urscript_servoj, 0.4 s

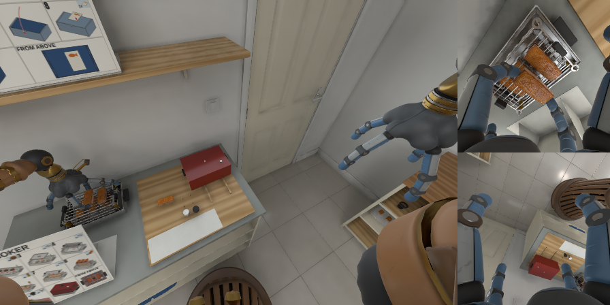R joints 104 95 -64 136 112 -104 -54, 355 -479 530, 0 0 -100, 0 100 0, 195, tips 0 -110 179, 109 0 179, 0 109 179, -109 0 179. L joints 81 83 -110 89 84 -70 120, 578 636 147, 0 -1 -100, 32 -95 0, 195, tips 0 141 158, 51 0 181, 0 -140 161, -52 0 182. Torso joints 524. Base. Camera 112 -9 906, 66 -8 -75, -12 -99 0
servoj([1.8209, 1.6565, -1.1181, 2.3760, 1.9618, -1.8097, -0.9483]) # right
rq_move(0) # right
set_thumb([0.000, -0.110, 0.179]) # right
set_index([0.109, 0.000, 0.179]) # right
set_middle([0.000, 0.109, 0.179]) # right
set_ring([-0.109, 0.000, 0.179]) # right
servoj([1.4096, 1.4565, -1.9217, 1.5619, 1.4587, -1.2218, 2.0889]) # left
rq_move(0) # left
set_thumb([0.000, 0.141, 0.158]) # left
set_index([0.051, 0.000, 0.181]) # left
set_middle([0.000, -0.140, 0.161]) # left
set_ring([-0.052, 0.000, 0.182]) # left
set_torso([0.524])
set_base([0.000, 0.000, 0.0000])

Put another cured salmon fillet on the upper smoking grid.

servoj([1.8218, 1.6579, -1.1152, 2.3755, 1.9645, -1.8109, -0.9488]) # right
servoj([1.3986, 1.4325, -1.9351, 1.4876, 1.4526, -1.1928, 2.0494]) # left
rq_move(1) # left
set_index([0.045, 0.000, 0.180]) # left
set_ring([-0.046, 0.000, 0.181]) # left
set_torso([0.523])
